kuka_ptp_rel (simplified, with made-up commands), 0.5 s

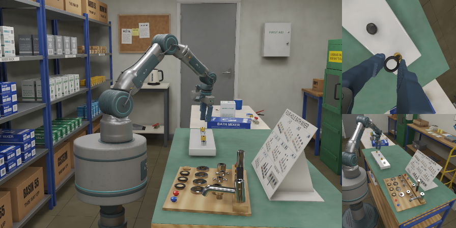R joints -46 42 83 11 53 5, 452 490 124, -9 13 -99, -56 81 16, 35. Torso joints 175. Base. Camera 395 -1672 528, -6 98 -17, 100 6 0

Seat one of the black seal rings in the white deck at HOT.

PTP_REL {A1 0.10, A2 -0.26, A3 0.43, A4 0.03, A5 -0.15, A6 -0.15}
GRIP(33.8)
